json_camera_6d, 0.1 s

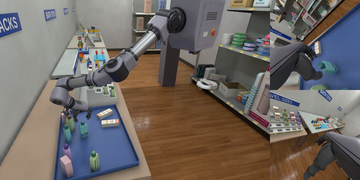R 211 -414 1469, -3 90 44, -70 -34 63, 96, tips 15 -12 123, 26 105 124, 5 106 125, -16 106 122, -40 102 103. L -312 169 992, -16 78 61, -83 22 -50, 50, tips 15 -14 125, 23 -79 126, 5 -79 125, -11 -40 66, -27 -38 59. Base. Camera 742, 3 -90 -44
{"right": {"position": [0.211, -0.414, 1.469], "rotation": [-0.717, 0.290, -0.634, -0.696, -0.336, 0.635], "gripper": 0.096, "thumb": [0.015, -0.012, 0.123], "index": [0.026, 0.105, 0.124], "middle": [0.005, 0.106, 0.125], "ring": [-0.016, 0.106, 0.122], "little": [-0.040, 0.102, 0.103]}, "left": {"position": [-0.312, 0.169, 0.992], "rotation": [0.528, 0.590, -0.611, -0.834, 0.224, -0.505], "gripper": 0.050, "thumb": [0.015, -0.014, 0.125], "index": [0.023, -0.079, 0.126], "middle": [0.005, -0.079, 0.125], "ring": [-0.011, -0.040, 0.066], "little": [-0.027, -0.038, 0.059]}, "base": [0.000, 0.000, 0.000]}

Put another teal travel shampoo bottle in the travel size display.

{"right": {"position": [0.211, -0.414, 1.469], "rotation": [-0.717, 0.290, -0.634, -0.696, -0.336, 0.635], "gripper": 0.096, "thumb": [0.015, -0.012, 0.123], "index": [0.026, 0.105, 0.124], "middle": [0.005, 0.106, 0.125], "ring": [-0.016, 0.106, 0.122], "little": [-0.040, 0.102, 0.103]}, "left": {"position": [-0.312, 0.172, 0.994], "rotation": [0.529, 0.589, -0.611, -0.833, 0.223, -0.506], "gripper": 0.048, "thumb": [0.015, -0.016, 0.125], "index": [0.024, -0.077, 0.126], "middle": [0.005, -0.077, 0.125], "ring": [-0.011, -0.040, 0.066], "little": [-0.027, -0.038, 0.059]}, "base": [0.000, 0.000, 0.000]}
